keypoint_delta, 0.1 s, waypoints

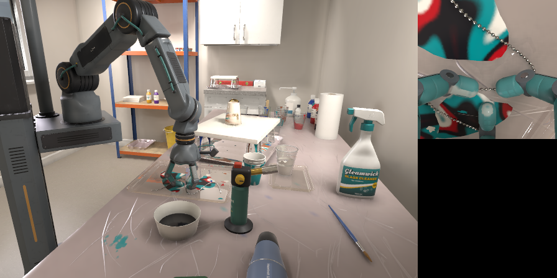R -71 394 769, 0 100 0, -44 0 -90, 20, tips 0 -18 133, 16 9 133, -16 9 133. Camera 401, 0 29 96, 100 -1 0

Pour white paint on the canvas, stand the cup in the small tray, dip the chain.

R500508500502500504498500496t500499500i500500500m500500500
